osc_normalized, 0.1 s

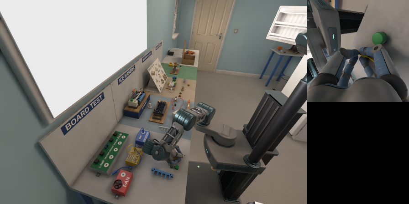R 361 149 26, -70 -31 -64, 70 -46 -54, 9, tips 0 -9 158, 19 0 157, 0 19 157, -11 0 158. Base. Camera 482 713 824, 8 -82 -57, -99 -11 2

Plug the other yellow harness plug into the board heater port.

[0.000, -0.002, 0.012, 0.000, 0.000, 0.000, 1.00, 0.000, 0.000, 0.000, 0.000, 0.000, 0.000, 0.000, 0.000, 0.000, 0.000, 0.000, 0.000, 0.000, 0.000, 0.000]
